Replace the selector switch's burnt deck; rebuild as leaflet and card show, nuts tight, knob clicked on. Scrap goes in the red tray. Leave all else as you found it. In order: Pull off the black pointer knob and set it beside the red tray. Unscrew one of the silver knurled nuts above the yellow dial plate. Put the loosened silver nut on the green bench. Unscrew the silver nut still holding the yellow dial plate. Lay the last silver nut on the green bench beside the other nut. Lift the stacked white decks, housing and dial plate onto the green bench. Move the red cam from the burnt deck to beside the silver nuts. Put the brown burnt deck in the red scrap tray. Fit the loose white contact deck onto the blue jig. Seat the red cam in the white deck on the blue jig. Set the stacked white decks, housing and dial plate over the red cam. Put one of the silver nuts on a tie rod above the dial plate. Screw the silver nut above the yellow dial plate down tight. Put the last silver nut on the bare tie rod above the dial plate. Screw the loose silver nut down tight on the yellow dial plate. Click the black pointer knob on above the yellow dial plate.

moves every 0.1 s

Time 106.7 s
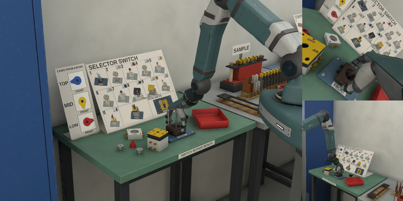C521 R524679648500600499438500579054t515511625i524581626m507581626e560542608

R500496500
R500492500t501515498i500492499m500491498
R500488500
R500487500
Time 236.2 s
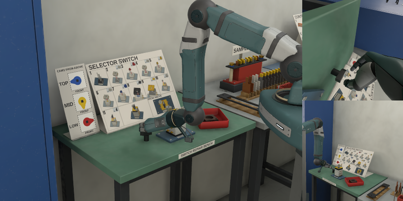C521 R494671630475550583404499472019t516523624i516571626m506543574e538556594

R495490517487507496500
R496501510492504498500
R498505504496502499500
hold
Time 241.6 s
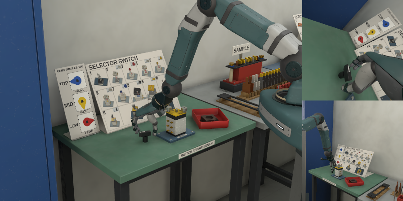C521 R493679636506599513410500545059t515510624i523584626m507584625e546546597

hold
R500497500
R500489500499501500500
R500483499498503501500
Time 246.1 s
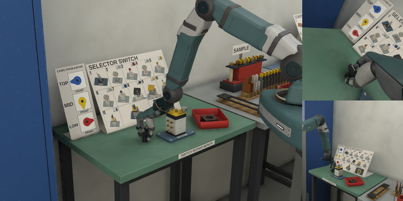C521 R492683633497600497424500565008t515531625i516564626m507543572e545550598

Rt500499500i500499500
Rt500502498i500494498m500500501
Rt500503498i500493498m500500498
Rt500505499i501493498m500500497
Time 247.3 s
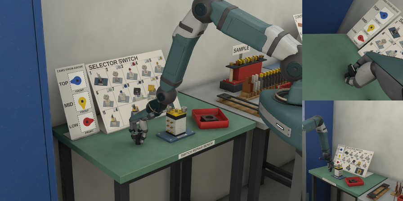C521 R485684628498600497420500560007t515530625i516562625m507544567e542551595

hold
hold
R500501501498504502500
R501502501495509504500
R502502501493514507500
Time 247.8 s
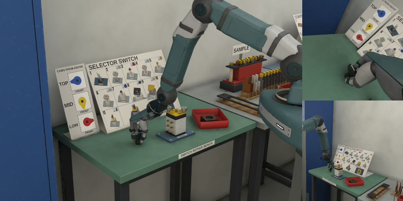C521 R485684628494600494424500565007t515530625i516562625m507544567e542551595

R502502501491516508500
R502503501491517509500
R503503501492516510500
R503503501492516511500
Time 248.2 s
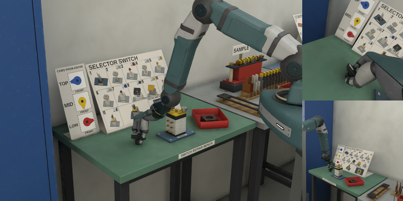C521 R485684628479597485441499581007t515530625i516562625m507544567e542552596

R504503500492516512500
R504504500493515513500
R503504500493514513500
R503505499493514514500
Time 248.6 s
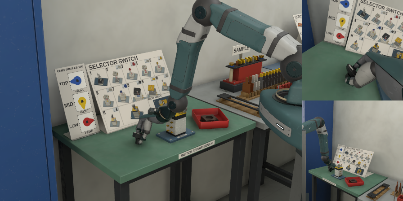C521 R486684628458589483461499592007t515530625i516562625m507544566e542554598

R503505499494513515500
R503506499495512516500
R502506498495511516500
R502506498496508514500
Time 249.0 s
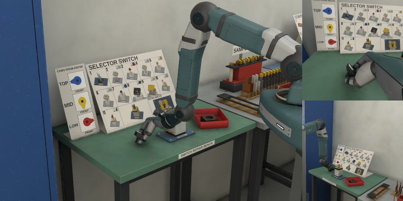C521 R487684628436576486478499598007t515530625i516562625m507544565e541560599

R500506499497506510500
R500504499498503506500i500496499
hold
hold
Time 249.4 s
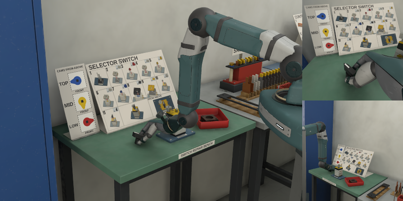C521 R486685628428569488483500599007t516531625i516562625m507543567e540564600

R500501500
hold
R500501500500500499500
R500501500500499498500
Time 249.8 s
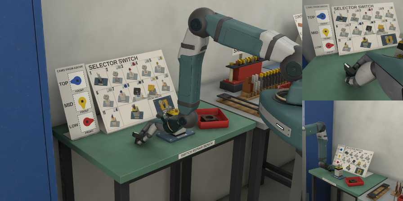C521 R486685628428569488483500599007t516531624i515563625m507543567e540564600

R500501500500499498500
R499501500500499498500
R500501500501498497500
R500501500501498497500t499505498i501495499m500501500
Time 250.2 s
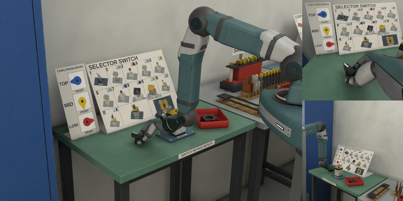C521 R486685628431571487481500598007t517531624i515563625m507543567e540563600

R500501500500499498500
R500501500500499498500
hold
Rt498503499i500496499
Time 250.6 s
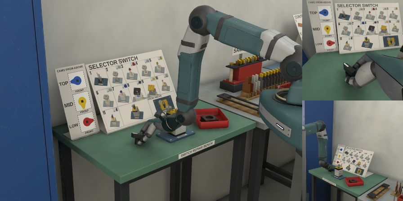C521 R486685628433573486480500598007t517531624i516563625m507544566e540562600

Rt499501500i500499500
Rt500499500i500501500
Rt500497500i500503500
Rt500495500i500505500
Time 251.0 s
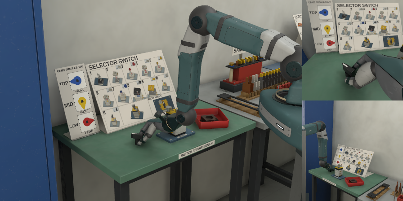C521 R486685628433573486480500598009t516530624i516564625m507544567e540562600

Rt500491500i500509500m500499503
Rt499491500i499510500m500498504
Rt499492500i499508500m499500506
Rt498495500i499505500
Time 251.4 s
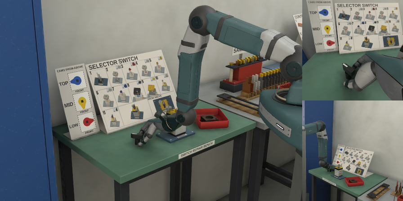C521 R486685628433573486480500598022t516521624i515573625m507543571e540562600

Rm500501503
Rt499503500i500499500
Rt500507500i501494500m500500499
Rm500500497
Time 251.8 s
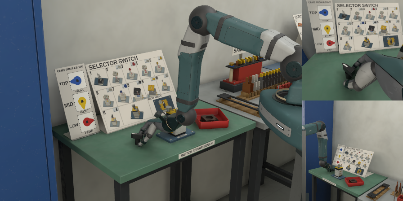C521 R486685628433573486480500598020t516523624i516572625m506544573e540562600

R500499500
R500491500t499498500i499501500m500500502
R500482500
R499479500501499499500
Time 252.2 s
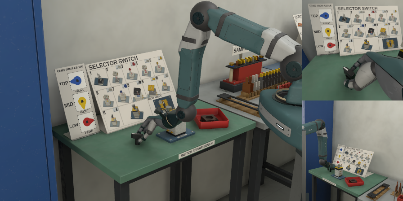C521 R486680628433573486480500598020t515523624i515571625m506544573e541558599

hold
hold
R500500500
hold
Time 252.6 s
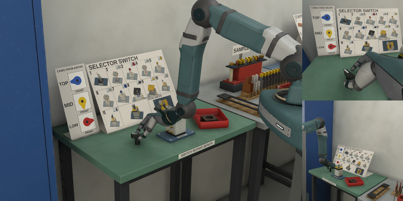C521 R486679628434574486479499598021t515522624i515572625m506544574e542555598

hold
R500493500
R500484500501499499500
R499480499506493493500
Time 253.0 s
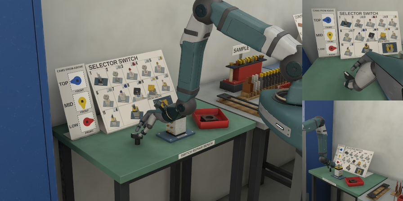C521 R486674628436575486477498597021t515522624i515572625m506544574e543552598

R497483499512486487500
R496489499515482483500
R496495499516480482500
R496497498516479482500
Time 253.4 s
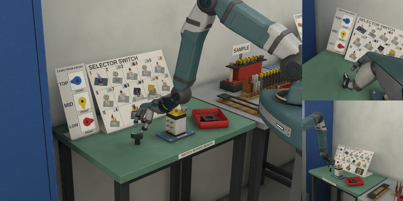C521 R486671628460591491450487586021t515522624i515572625m506544574e545545595

R496499498516478483500
R496499498516477483500
R496500497516477483500
R496499497515477484500
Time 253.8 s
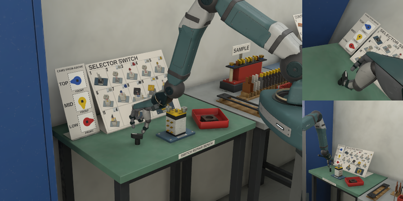C521 R485671627485599504422486561021t515522624i515572625m506544574e546542592

R496499497515476484500
R497499498514477485500
R498500498513478486500
R498501498510482489500
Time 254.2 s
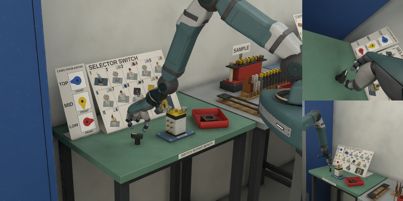C521 R485671627503598522405496530021t515522624i515572625m506544574e545541590

R498501498507487493500
R499500498504493496500
hold
R500500500
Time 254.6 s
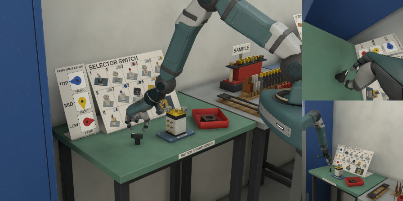C521 R485671627506596527402500521021t515522624i515572625m506544574e545541589

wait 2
Rt500498501i500503501m500500502
Rt500491502i501511502m499502516
Rt500481501i504522501m498519539
Rt500476500i506523500m499541546
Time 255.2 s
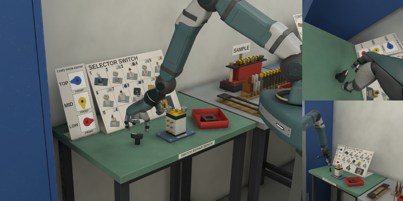C521 R485671627506596527402500521047t515508626i518589627m505552604e545541589

Rt500477498i506520498m499551532
Rt500485498i505512498m502538512
Rt500492498i503506498
Rm502513499
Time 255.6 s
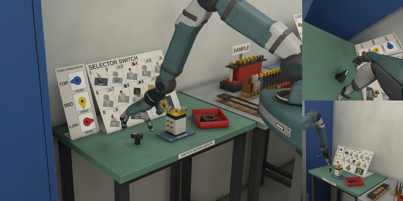C521 R485671627506596527402500521096t515489623i524605625m506598626e545541589

hold
Rt500501500i500499500m500501499
R500503500t500511501i500484501m500488500
R500508500t500515501m500487500
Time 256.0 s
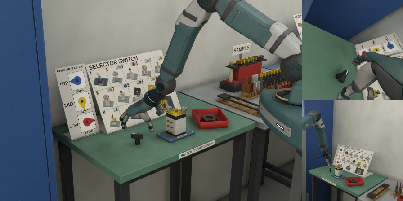C521 R485672627506596527402500521086t515495624i524595626m507597625e544541590

R500508500t500514500i500487500m500487500
R500504500t500512500i500490500m500488500
Rt500506500i500495500m500495500
Rt500506500i500495500m500495500
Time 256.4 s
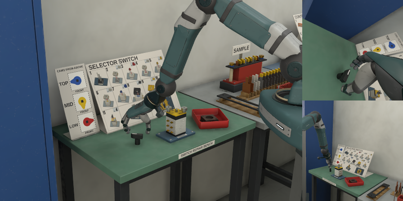C521 R485674627506596527402500521060t515509624i524584625m507585625e543543590

Rt500504500i500499500m500499500
R500503500t499500500
R500508501t500504500i500498500m500498500
R500510501t500501500i500499500m500499500
R500509500t501505500i500498500m500498500
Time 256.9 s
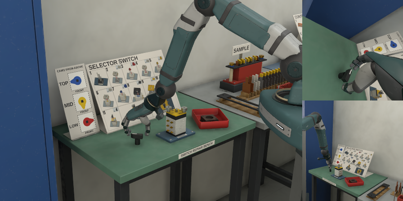C521 R485676627506596527402500521054t515513624i524582625m506583625e543545591

R500507500t500499500i501500500m500499500
Ri500501500
Ri500501500
hold
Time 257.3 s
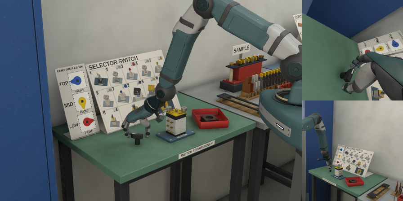C521 R485678627506596527402500521055t515512624i524582625m506582625e542546591

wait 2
Rt500507500i500493500m500493500
Rt500512500i500488500m500488500
Rt500512500i500488500m500488500
Rt500511500i500488500m500488500
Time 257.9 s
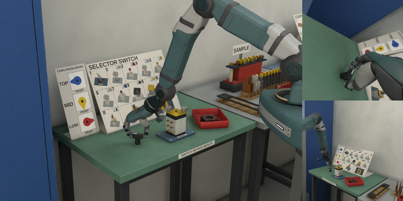C521 R485678627506596527402500521036t515520625i524572626m506571626e542546591

Rt500500499i499500500m500500499
Rt501505499i499499499m500501499
hold
R500500500498503501500t501508499i500495499m500497499
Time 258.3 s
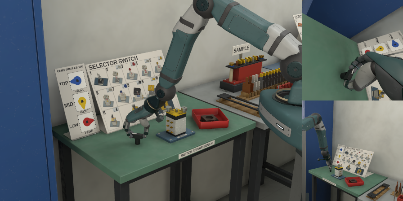C521 R485678627506596526402500521036t515521624i524572625m506572625e542546591

R500500500496505501500m500496499
R500499501496506501500
R500499501495506502500
R500500501495507502500
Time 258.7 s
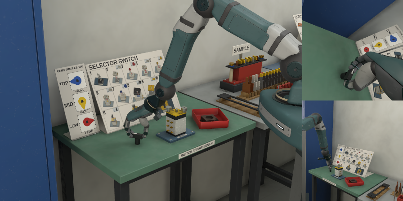C521 R484678627505598519405499530034t515521624i525571625m506571625e542546592

R500500501495507502500
R500500501496506502500
R500500501496506502500
R500500501495507502500
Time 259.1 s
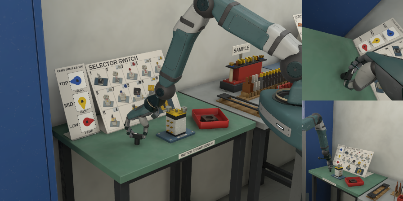C521 R484678627504599512408499540034t515521624i525571625m506571625e542546592

R500500501495507502500
R500500500495507502500
R500500500495506502500
R500499501496506502500
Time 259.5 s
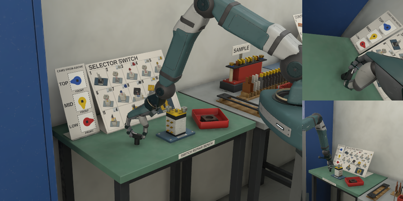C521 R484678627502600505413499549034t515521624i525571625m506570625e543546593

R500500501496506502500
R500500501496506501500
R500500501496505501500
R500500500498503501500
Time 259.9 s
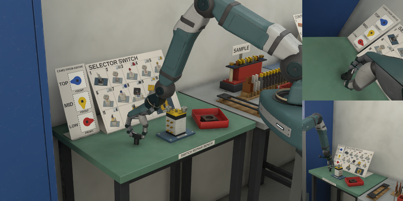C521 R484678627500600500417500556034t515521624i525571625m506570625e543546593

R501500500
hold
hold
Rt501508498i498495499
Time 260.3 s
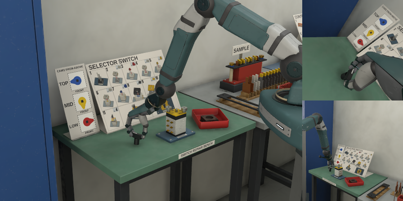C521 R484678627500600500417500556034t515521624i525571625m506570625e543546593

Rt501511498i498494499m500495499
R500496500t501512498
R500492500i499493499
R500489500
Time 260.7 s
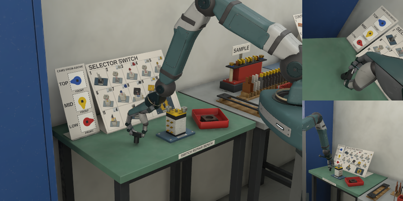C521 R484676627500600500417500556033t515522624i524571626m506570625e544545593

R500488499
R500491500
hold
R500500500
hold
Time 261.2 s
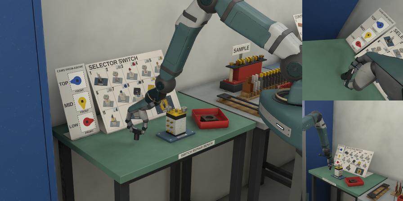C521 R484673627500600500417500556033t515522624i524571626m506570625e545542592

hold
hold
R500506500
R500511500
R500512500
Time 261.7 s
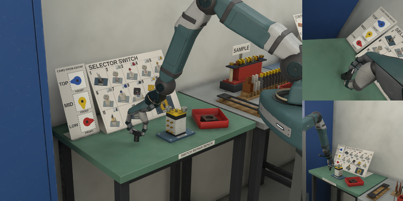C521 R484675627500600500417500556033t515522624i524571626m506570625e544544592

R500509500
R500506499
R499503498
R498502497500499500500
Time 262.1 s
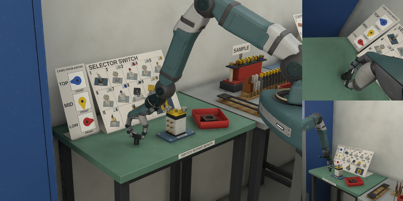C521 R484678627500600499417500556033t515522624i524571626m506570625e543546593

R498502497
hold
R499500499
R499496500
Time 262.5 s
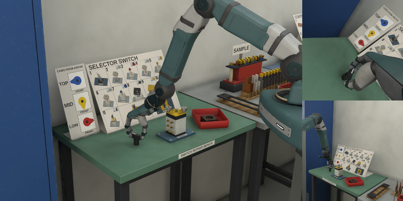C521 R484678626500600500417500555033t515522624i524571626m506570625e543547593

R499491500
R500488499
R500489499
R500493500
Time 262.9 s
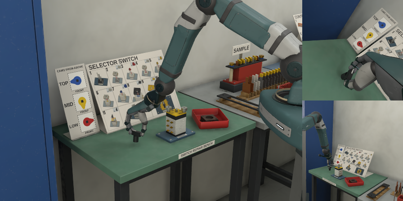C521 R484674626500600500417500555033t515522624i524571626m506570625e544543591

hold
hold
hold
R500502500501498499500
R500503499503495498500
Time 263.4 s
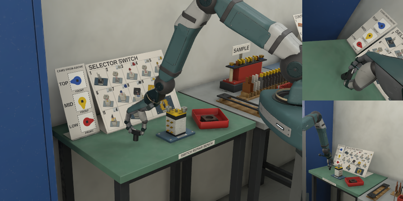C521 R484674626500600500416500554033t515522624i524571626m506570625e544543591

R500504499503494498500
R500504499504494498500
R499505500504494498500
R499505500503495498500
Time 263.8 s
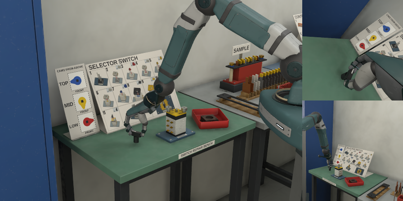C521 R484676626503600506411500546033t515522624i524571626m506570625e543545591

R500506500502497499500
R500508500t500508498i499495498m500497499
R500509500500499500500t500503500i500498500m500499500
R500509500t500499500i500501500m500501500
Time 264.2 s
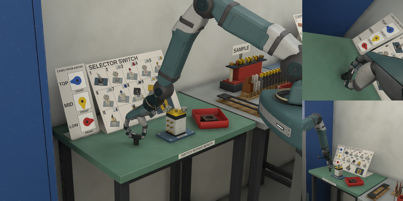C521 R483678626504600508410500544034t515522624i524571625m506570625e542547592

R501510499t500497500i500504500m500504500
R501511500t500499500i500501500m500502500
R500507500500500500500t500498500i500502500m500503500
Rt500491500i500509500m500509500
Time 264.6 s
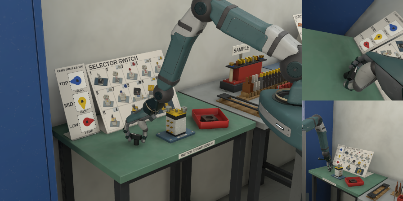C521 R484682626504600508410501544039t515519624i524573626m506573625e541550593

Rt500490500i500511500m500511500
hold
hold
hold
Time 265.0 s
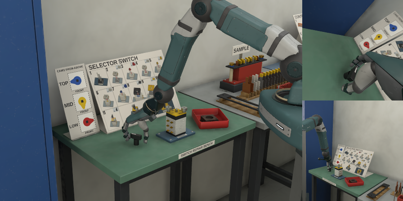C521 R483682626504600508410500544059t515510624i524584626m506584625e541550593

hold
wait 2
R500498500499502501500
R500496500498504501500
R500495501497505501500
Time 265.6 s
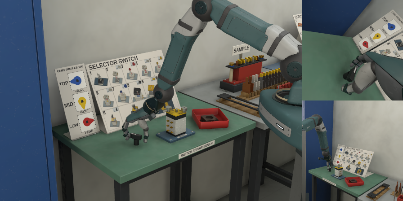C521 R483681626503600505412500547059t515510624i524584626m506584625e541549593

R500494501497505501500
R500494500497505502500
R501495500498504502500
R501496500498504502500
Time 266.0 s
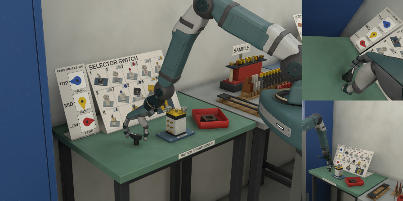C521 R484679626501600502415500552059t515510624i524584626m506584625e542547592

R500496501498504501500
hold
R500499500499501500500
hold
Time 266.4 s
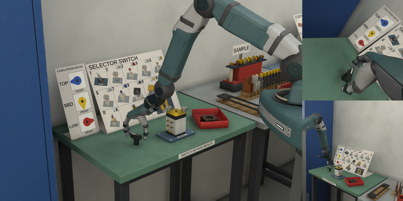C521 R484678626500600499417500555059t515510624i524584626m506584625e543547592

Rt500513500i499488500m500488500
hold
Rt500512500i500488500m500488500
Rt500510500i500488500m500489500
